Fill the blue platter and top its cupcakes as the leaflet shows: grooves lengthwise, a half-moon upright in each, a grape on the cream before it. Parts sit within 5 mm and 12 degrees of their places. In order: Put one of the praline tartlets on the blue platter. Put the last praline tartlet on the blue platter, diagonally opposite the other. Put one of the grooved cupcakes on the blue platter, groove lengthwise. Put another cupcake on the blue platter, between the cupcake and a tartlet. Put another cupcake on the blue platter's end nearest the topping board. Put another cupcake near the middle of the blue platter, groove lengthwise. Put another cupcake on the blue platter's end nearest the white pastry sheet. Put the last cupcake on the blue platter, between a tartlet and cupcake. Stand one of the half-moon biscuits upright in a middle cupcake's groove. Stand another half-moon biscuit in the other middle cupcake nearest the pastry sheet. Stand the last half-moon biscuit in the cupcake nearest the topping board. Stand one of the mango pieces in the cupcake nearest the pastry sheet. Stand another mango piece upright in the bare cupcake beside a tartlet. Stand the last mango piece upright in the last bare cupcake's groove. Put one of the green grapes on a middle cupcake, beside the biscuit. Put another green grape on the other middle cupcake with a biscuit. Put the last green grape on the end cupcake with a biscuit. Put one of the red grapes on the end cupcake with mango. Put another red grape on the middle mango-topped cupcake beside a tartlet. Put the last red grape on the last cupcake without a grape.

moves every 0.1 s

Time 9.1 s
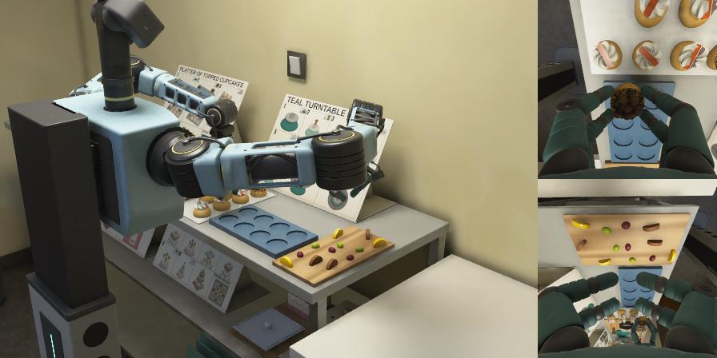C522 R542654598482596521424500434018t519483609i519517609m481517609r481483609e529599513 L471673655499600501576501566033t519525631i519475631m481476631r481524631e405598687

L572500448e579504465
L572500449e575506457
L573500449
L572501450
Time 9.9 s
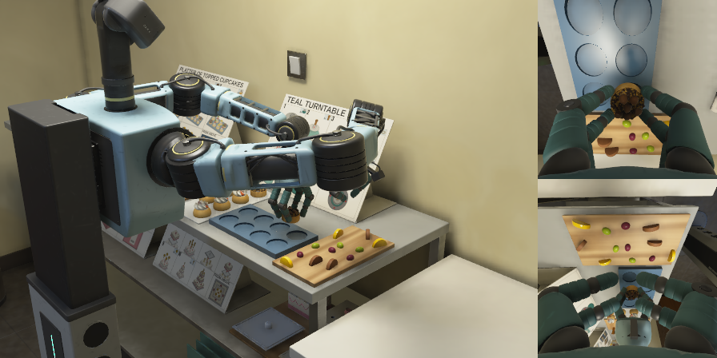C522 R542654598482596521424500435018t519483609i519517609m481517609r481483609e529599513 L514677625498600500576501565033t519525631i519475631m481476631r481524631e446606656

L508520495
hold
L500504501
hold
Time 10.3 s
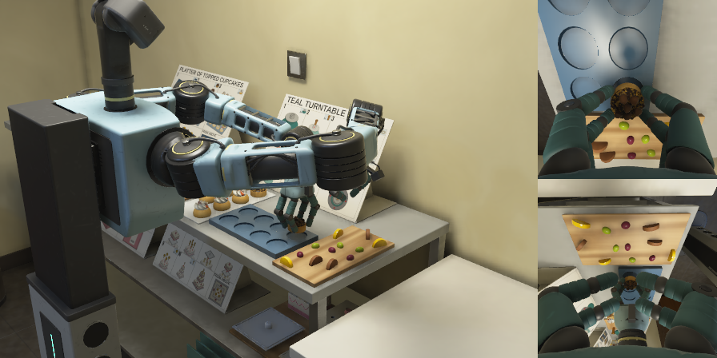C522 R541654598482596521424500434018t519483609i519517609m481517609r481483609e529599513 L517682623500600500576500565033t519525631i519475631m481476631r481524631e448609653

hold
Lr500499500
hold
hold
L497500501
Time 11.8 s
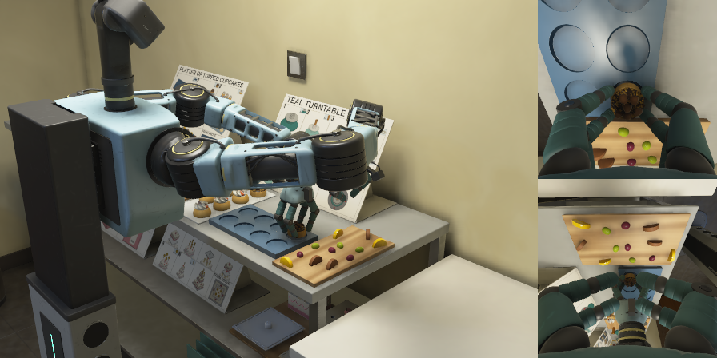C522 R542654598482596521424500434018t519483609i519517609m481517609r481483609e529599513 L517686624500600500576500565033t519525631i519475631m481476631r481524631e448611652

L499507500
hold
hold
L498500500
hold
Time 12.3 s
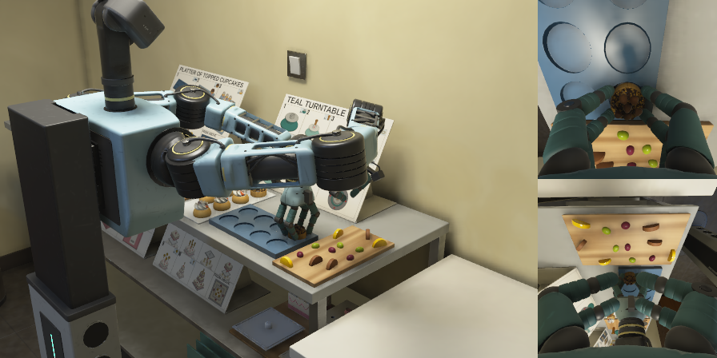C522 R542654598482596521424500434018t519483609i519517609m481517609r481483609e529599513 L517688624500600500576500565033t519525631i519476631m481476631r481524631e448612652

hold
Lt500499500i500501500m500501500r500499500
Lt500500501i500499500m500499500r500499500
Lt500502500i500498500m500498500r500502500
Lt500505500i500496500m500496500r500505500
hold
Lt500503500i500497500m500497500r500503500
hold
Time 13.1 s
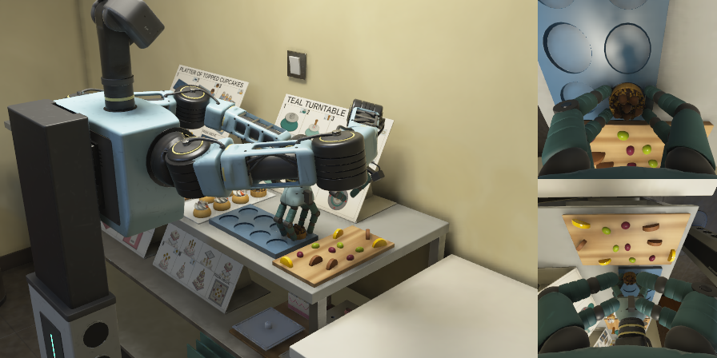C522 R541654598482596521424500434018t519483609i519517609m481517609r481483609e529599513 L517688624500600500576500566042t519530631i519471631m481472631r481529631e448612652

hold
L498494500
L498486500
L497478504
L495474512
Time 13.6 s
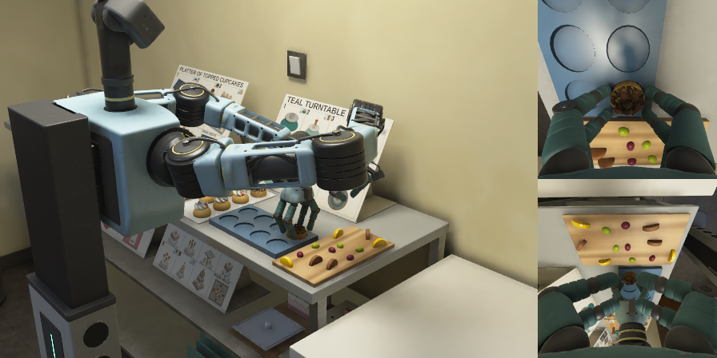C522 R542654598482596521424500434018t519483609i519517609m481517609r481483609e529599513 L516685624500600500576500565043t519530631i519471631m481471631r481529631e448610653

L489477528
L482486547m500499500
L475494563
L472498574
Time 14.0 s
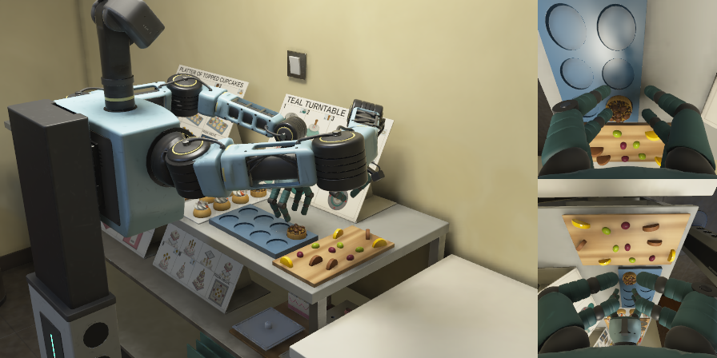C522 R542654598482596521424500434018t519483609i519517609m481517609r481483609e529599513 L512679636501600500576500565043t519530631i519471631m481471631r481529631e442606663

L470499578
L470499579
L469499579
L469499580
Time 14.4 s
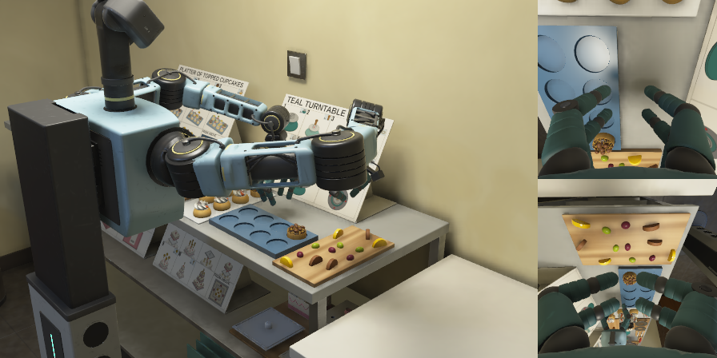C522 R541654598482596521424500434018t519483609i519517609m481517609r481483609e529599513 L503679662500600500576500565043t519530631i519471631m481471631r481529631e429606676

L469499579
L470500578
L474500568
L479500553
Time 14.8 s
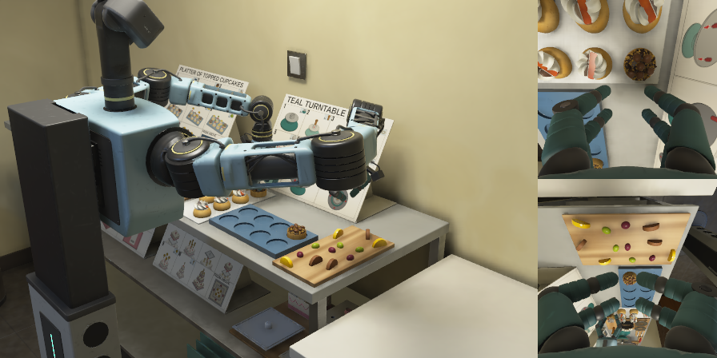C522 R541654598482596521424500434018t519483609i519517609m481517609r481483609e529599513 L494679688500600499576500565043t519530631i519471631m481471631r481529631e419607682

L486499534e494499503
hold
hold
hold
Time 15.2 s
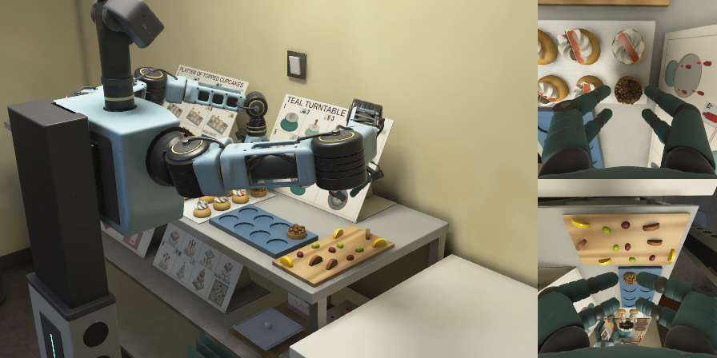C522 R541654598482596521424500434018t519483609i519517609m481517609r481483609e529599513 L491679697500600500576500565043t519530631i519471631m481471631r481529631e417606684

hold
hold
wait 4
L500508498t500502500i500498500m500498500r500503500
L501516498
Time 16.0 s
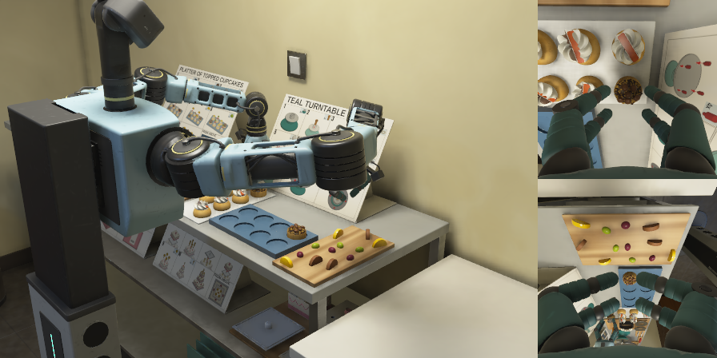C522 R541654598482596521424500434018t519483609i519517609m481517609r481483609e529599513 L491679697500600500576500566043t519530631i519470631m481470631r481529631e417606683

L501523499r500502500
L501524500
L499520500
L499514499
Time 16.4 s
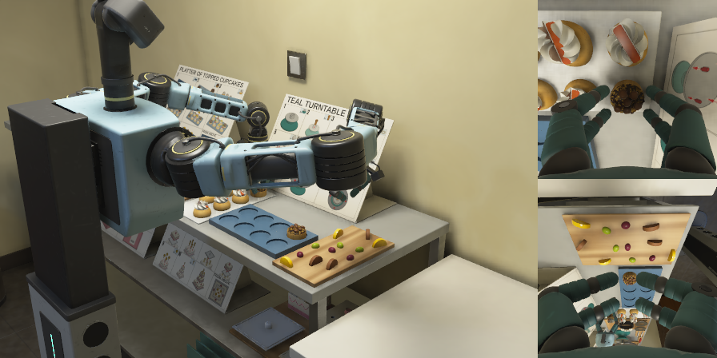C522 R541654598482596521424500434018t519483609i519517609m481517609r481483609e529599513 L491687697500600500576500565046t519531631i519469631m481469631r481531631e419610682

L499508499
hold
hold
hold
hold
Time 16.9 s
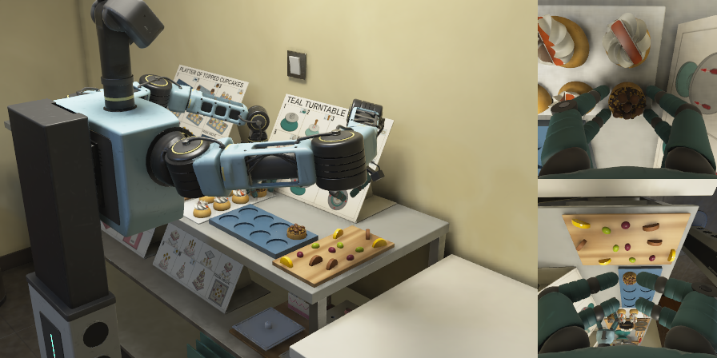C522 R541654598482596521424500434018t519483609i519517609m481517609r481483609e529599513 L492689696500600500576500565046t519531631i519469631m481469631r481531631e419611682

Lt500495500i500505500m500505500r500495500
hold
Lt500495500i500505500r500495500
Lt500494500i500505500m500505500r500495500
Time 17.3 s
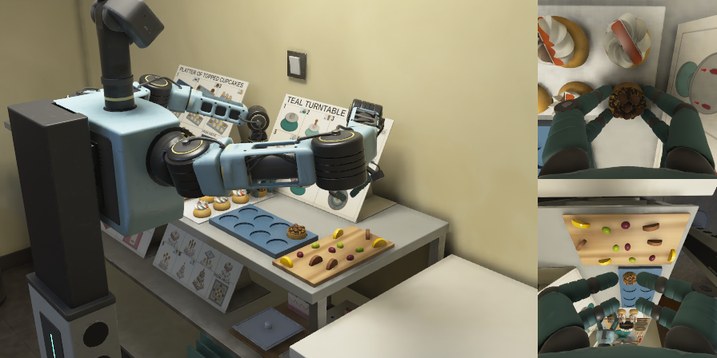C522 R541654598482596521424500434018t519483609i519517609m481517609r481483609e529599513 L492689696500600500576500565038t519527631i519473631m481473631r481527631e419611682

Lt500499500i500501500r500495500
Lm500505500
Lt500496498i500506498m500503499r500497499
Lt500495499
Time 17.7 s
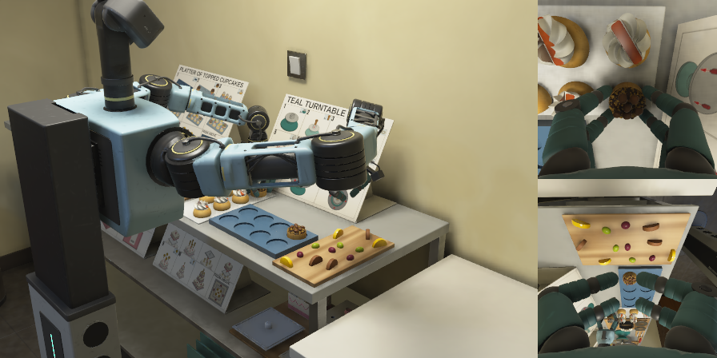C522 R541654598482596521424500434018t519483609i519517609m481517609r481483609e529599513 L492689696500600500576500565036t519526631i519473631m481476631r481524631e419611682

L498494499
L498484498i500505499
L494472489
L488461474
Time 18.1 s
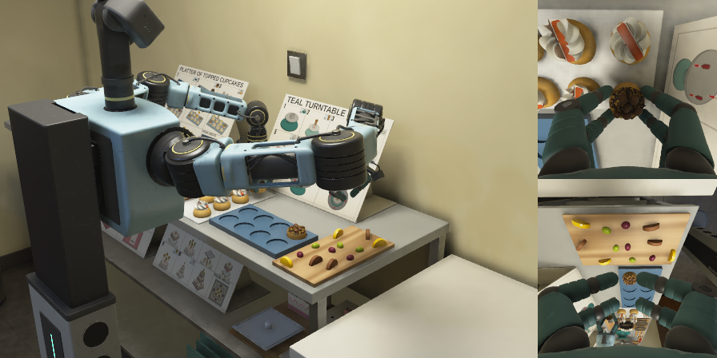C522 R541654598482596521424500434018t519483609i519517609m481517609r481483609e529599513 L491684695500600500576500566035t519525631i519474631m481476630r481523630e418609683

L480461455
L472472437
L466485425
L464494419e485489504
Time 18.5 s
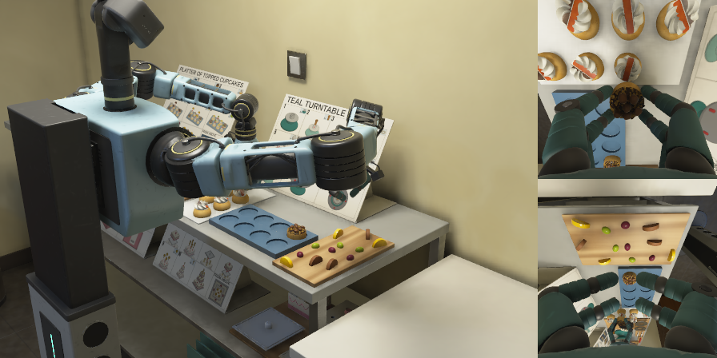C522 R541654598482596521424500434018t519483609i519517609m481517609r481483609e529599513 L482675675501600501576498566034t519525631i519474631m481476630r481523630e409602686

L465501421e493490501
L467509427e501496499
L474516442
L482523462
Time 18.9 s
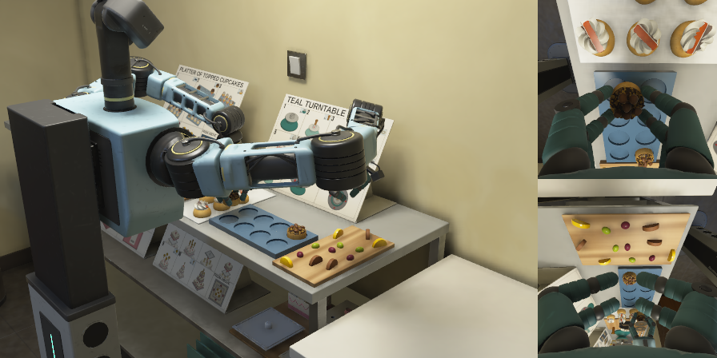C522 R541654598482596521424500434018t519483609i519517609m481517609r481483609e529599513 L473678652501600501576499565034t519524631i519474631m481476630r481523630e407600687

L490522480
L495515491
hold
hold
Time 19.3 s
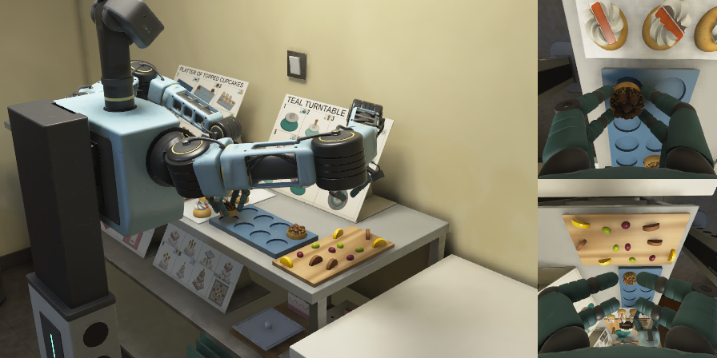C522 R541654598482596521424500434018t519483609i519517609m481517609r481483609e529599513 L471683649500600500576500565034t519524631i519474631m481476630r481523630e409602686

hold
hold
L499504501
L499508501
L499512501
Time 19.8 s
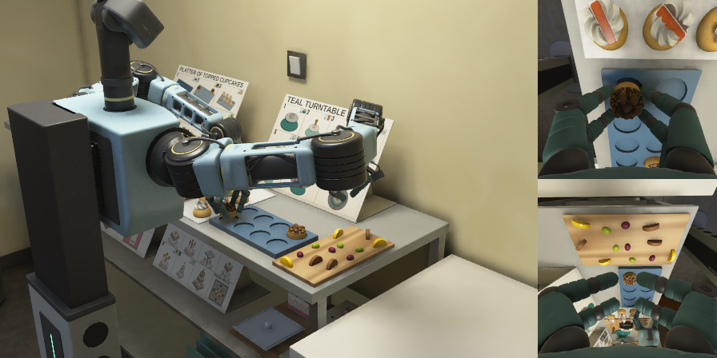C522 R541654598482596521424500434018t519483609i519517609m481517609r481483609e529599513 L471684649500600500576500566034t519524631i519474631m481477630r481523630e409603686

L498513501
L498511500
L499507500
L499503500
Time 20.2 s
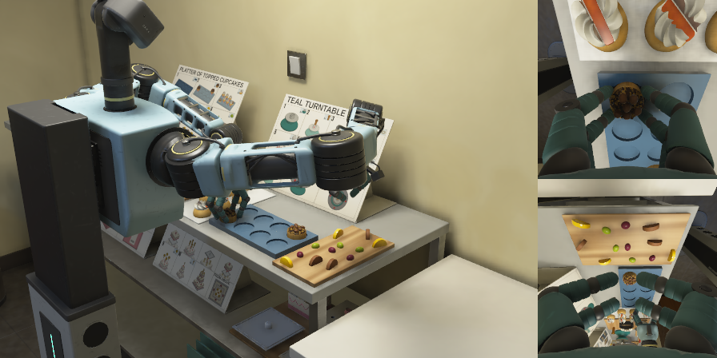C522 R541654598482596521424500434018t519483609i519517609m481517609r481483609e529599513 L471688649500600500576500565034t519524631i519474631m481477630r481523630e410605686

L499501500
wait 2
Lt500499500i500502500
Lt500499500i500499500m500499500r500501500
Lt500502500i500498500m500498500r500502500
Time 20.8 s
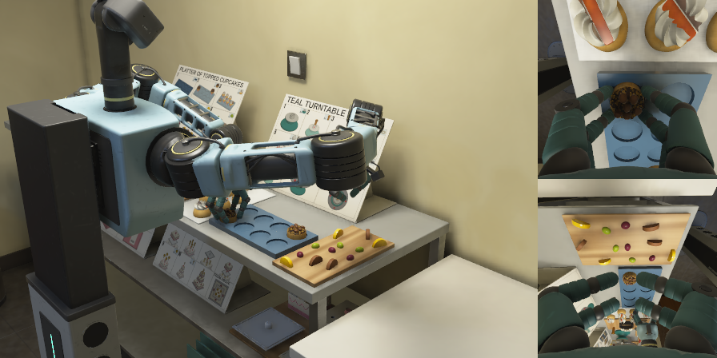C522 R541654598482596521424500434018t519483609i519517609m481517609r481483609e529599513 L471688649500600500576500566034t519525631i519474631m481476630r481523630e410605686

Lt500504500i500495500m500495500r500505500
Li500496500r500504500
Lt500504500m500498500
Lt500504500i500497500
Lt500505500
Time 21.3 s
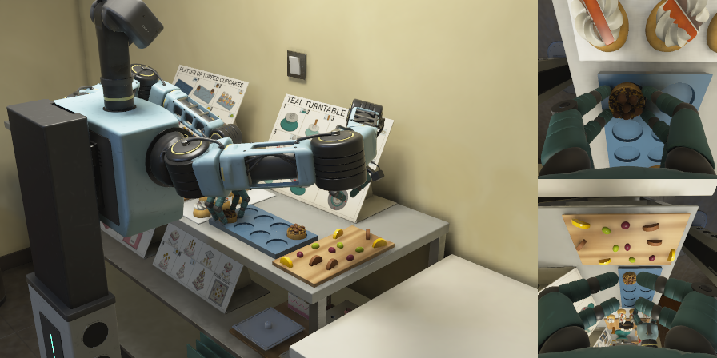C522 R541654598482596521424500434018t519483609i519517609m481517609r481483609e529599513 L471688649500600500576500566039t519526631i519471630m481472630r481527630e410605686

L500495500
L499485500t500506501r500501500
L496476505t500502500i500502500r500501500
L491473514t500499500
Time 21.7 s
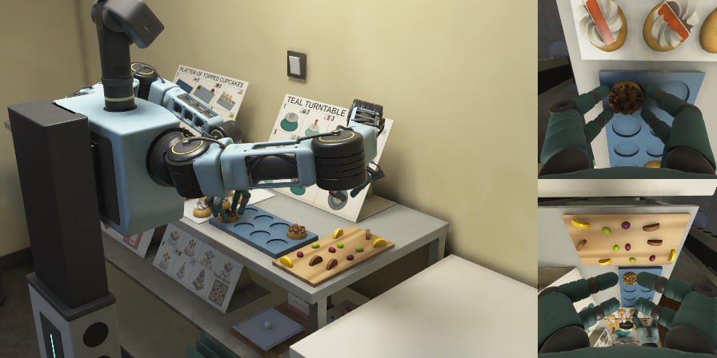C522 R542654598482596521424500434018t519483609i519517609m481517609r481483609e529599513 L471684650500600500575500566046t519531631i519469630m481472630r481527630e409603687

L483478532m500499500r500502500
L473486553
L465494569i500500501m500498501r500502501e442500509
L460498578e441501505
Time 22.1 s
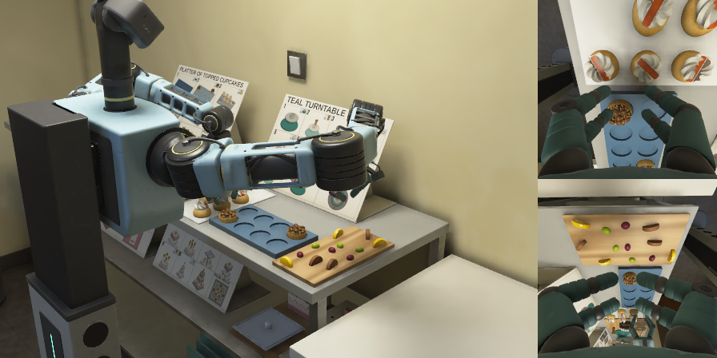C522 R541654598482596521424500434018t519483609i519517609m481517609r481483609e529599513 L464679664501600500576500565043t519530631i519471631m481472630r481529630e395601690

L462500572
L470500557
L480500537
L489500520
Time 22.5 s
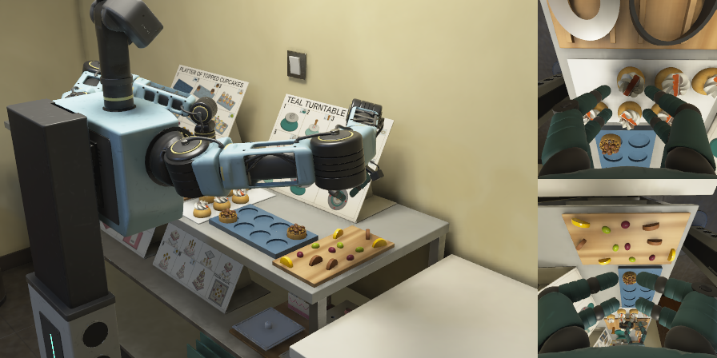C522 R541654598482596521424500434018t519483609i519517609m481517609r481483609e529599513 L454679685501600499576500566043t519530631i519471631m481470631r481530631e380602690

R500500499
hold
hold
hold
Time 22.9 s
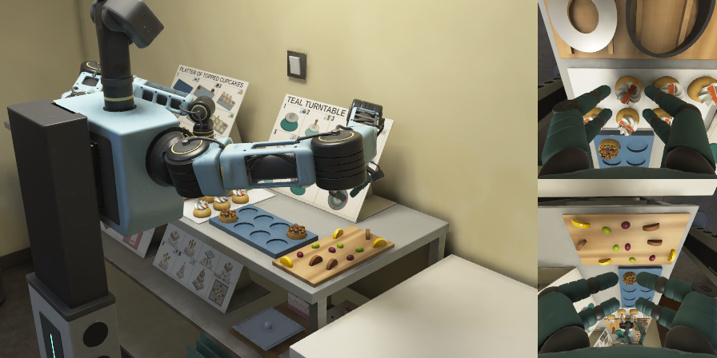C522 R541654598482596521424500434018t519483609i519517609m481517609r481483609e529599513 L453679687500600500576500566043t519530631i519471631m481470631r481530631e379603690

L500508499t500502500i500498500m500498500r500502500
L501516500
L501523500
L500524500
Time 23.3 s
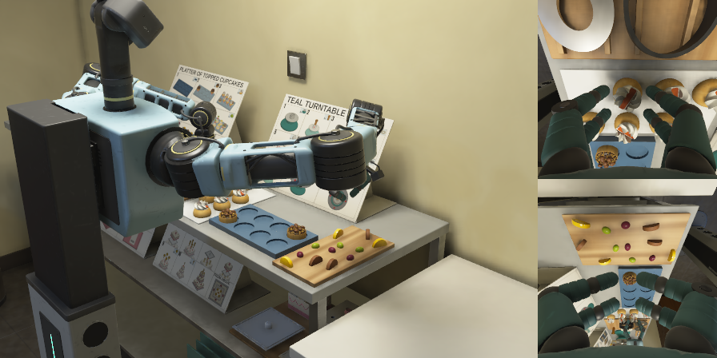C522 R541654598482596521424500434018t519483609i519517609m481517609r481483609e529599513 L453684687500600500576500566046t519531631i519469631m481469631r481531631e380604690

L499520500
L499514500
L499508499
hold
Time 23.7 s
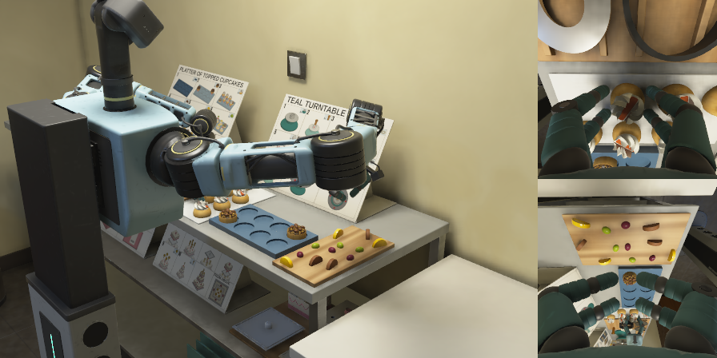C522 R541654598482596521424500434018t519483609i519517609m481517609r481483609e529599513 L453689687500600500576500565046t519532631i519469631m481469631r481532631e382606690

hold
hold
Lt500494500i500505500m500505500r500495500
Lt500490500
Lt500495500i500506500m500505500r500495500
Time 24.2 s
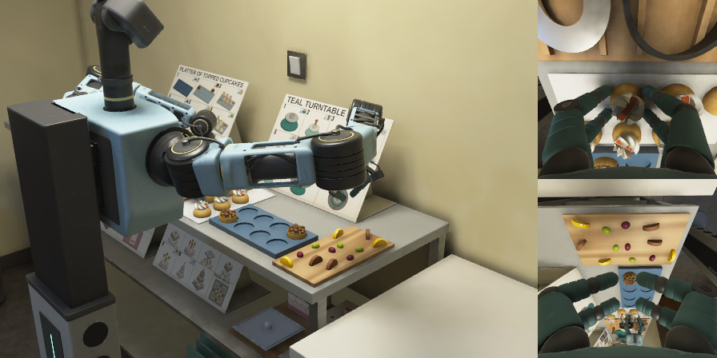C522 R541654598482596521424500434018t519483609i519517609m481517609r481483609e529599513 L453689687500600500576500565036t519525631i519473631m481472631r481528631e382606690

Lt500495500i500506500m500505500r500495500
Li500505500m500505500r500495500
Lt500498499i500503499m500502499r500498499
L499498500t500497499i500504499m500503499r500497499
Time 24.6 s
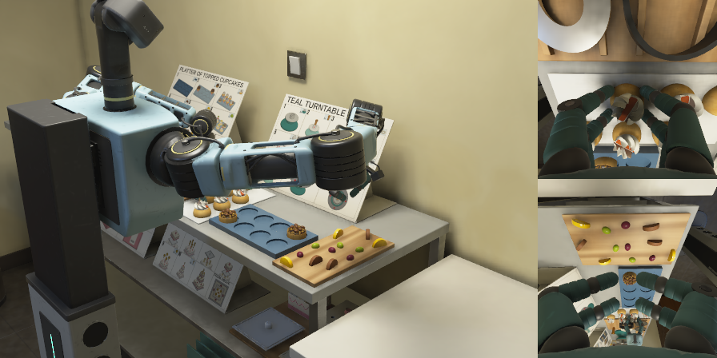C522 R541654598482596521424500434018t519483609i519517609m481517609r481483609e529599513 L453689687500600500576500565032t519524631i519475631m481475631r481525631e382606690

L499490500
L500479499500499500500
L503469493500498500500
L508465485500496500500e506485499
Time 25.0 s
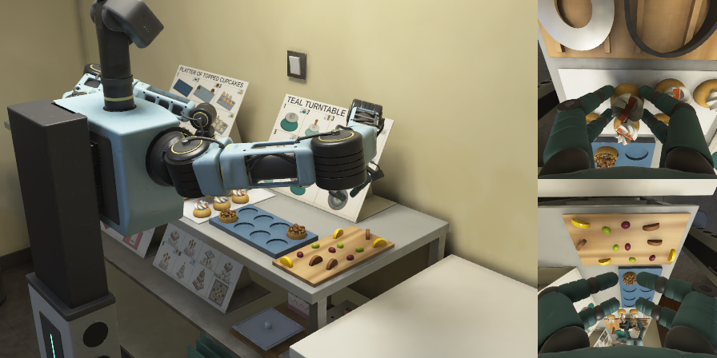C522 R541654598482596521424500434018t519483609i519517609m481517609r481483609e529599513 L454682686500600500575500567031t519523631i519476631m481475631r481524631e381605690

L520472467500492500500
L531484451500488500500
L540494436500485501500
L544498428500483500500
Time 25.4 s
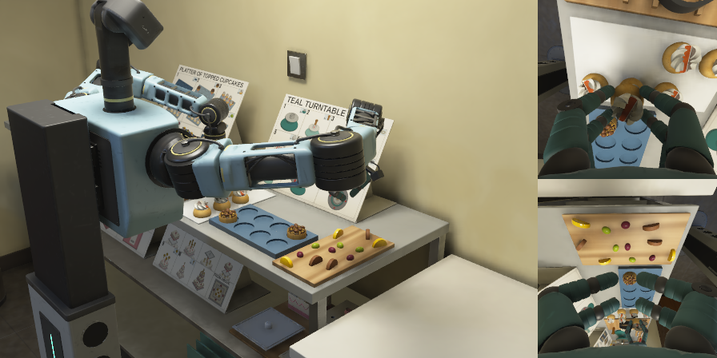C522 R541654598482596521424500434018t519483609i519517609m481517609r481483609e529599513 L464677671500600501565500576031t519523631i519476631m481475631r481524631e391600690

L546499424499482500500
L547499423499482499500
L547500423499482499500e572498473
L546501424499482499500
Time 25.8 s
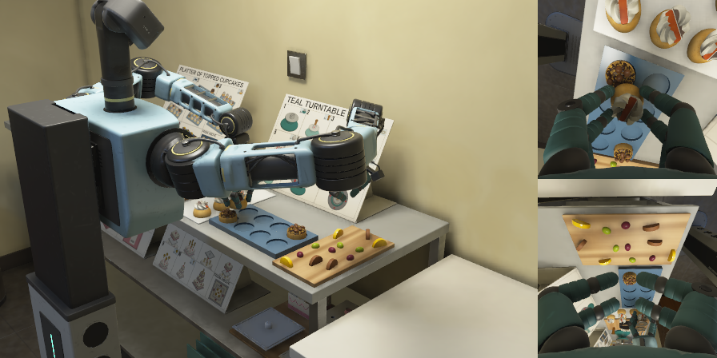C522 R541654598482596521424500434018t519483609i519517609m481517609r481483609e529599513 L480677646499600501548500588030t519523631i519476631m481475631r481524631e414600684

L543503428499483499500
L538506436499485499500
L527513454499489499500
L515518473
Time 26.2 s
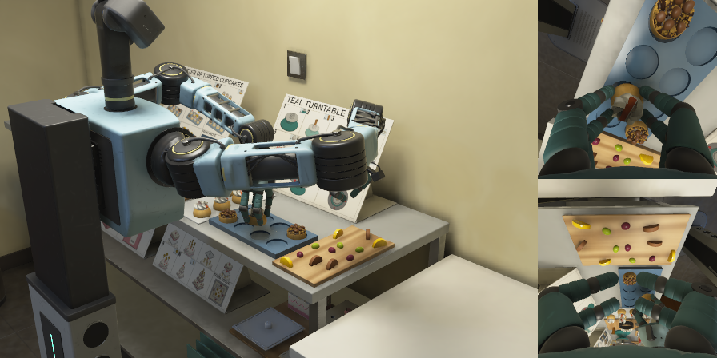C522 R542654598482596521424500434018t519483609i519517609m481517609r481483609e529599513 L492679626499600500533500594030t519523631i519476631m481475631r481524631e433601672

L506516488
hold
hold
L499501500500500499500
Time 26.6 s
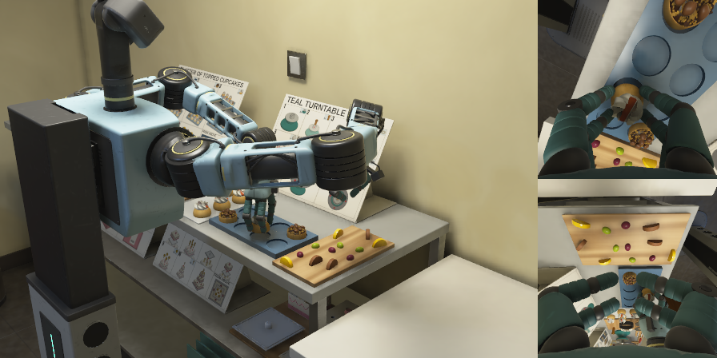C522 R541654598482596521424500434018t519483609i519517609m481517609r481483609e529599513 L493683624500600500532500595030t519523631i519476631m481475631r481524631e436604670

hold
hold
L498504500500502500500
L498508501500505500500
